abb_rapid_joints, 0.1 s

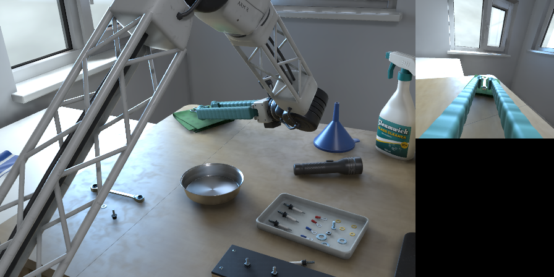R joints -32 42 97 87 70 44, 665 835 50, -34 89 -29, 93 36 0, 28. Torso joints 154. Camera 335 -423 569, 22 88 -43, 96 -27 -6
MoveAbsJ [-32.1,41.5,96.9,86.7,70.1,43.9], vmax, fine, tool0;
g_MoveTo 27.8;
Set_torso [153.8];

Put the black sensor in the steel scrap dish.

MoveAbsJ [-32.1,38.9,97.8,84.5,68.9,46.2], vmax, fine, tool0;
